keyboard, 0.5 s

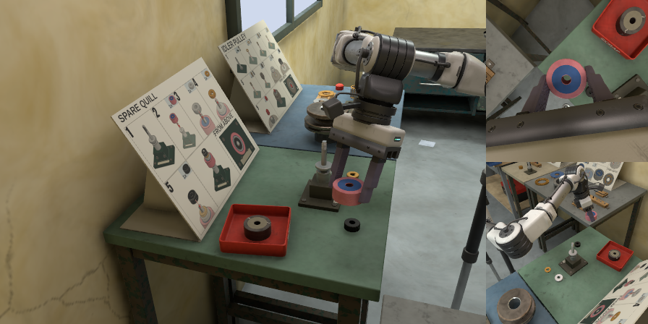R 161 396 621, -27 94 -21, -62 0 78, 55. Camera 545, -3 47 88, 100 6 0

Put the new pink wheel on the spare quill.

> a4 r27 w108 e12 x10
